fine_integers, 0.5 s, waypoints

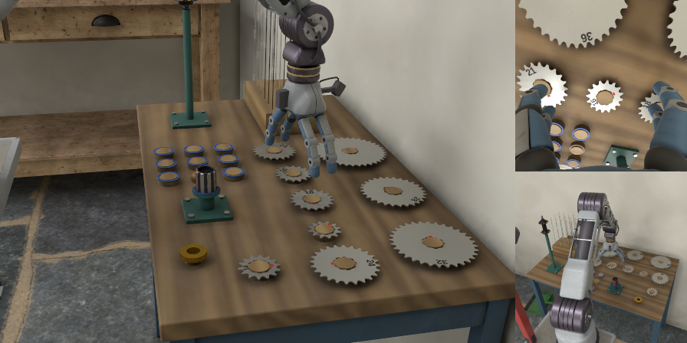R 922 112 45, 0 1 -100, 28 -96 -1, 126, tips 19 -83 141, 18 81 141, -18 81 141, -18 -81 142. Base. Camera 599 -937 519, 20 88 -42, 98 -22 1
92158,11208,4536,-31014,-4369,8,12610,1874,-8311,14063,1842,8139,14121,-1842,8110,14138,-1842,-8104,14179,0,0,0

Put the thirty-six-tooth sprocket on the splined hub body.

103428,17501,3686,-30572,7181,-13,12610,1874,-8692,13821,1842,8726,13845,-1842,8691,13870,-1842,-8694,13862,-1,-23,1
